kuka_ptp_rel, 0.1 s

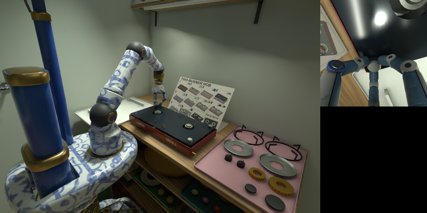R joints -13 37 9 83 -7 61 -107, 565 167 89, 1 -1 -100, -64 77 -1, 20, tips 0 -18 145, 16 8 146, -15 10 146. Torso joints 477. Base. Camera -230 -605 527, 67 63 -38, 70 -72 4

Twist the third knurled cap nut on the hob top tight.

PTP_REL {A1 -1.40, A2 -0.03, A3 -2.15, A4 -0.06, A5 1.73, A6 0.06, A7 9.89}
GRIP(4.7)
SET_thumb({thumb_x 0.0, thumb_y 1.0, thumb_z -0.5})
SET_index({index_x -1.0, index_y -0.9, index_z -0.9})
SET_middle({middle_x 1.1, middle_y -0.9, middle_z -1.0})
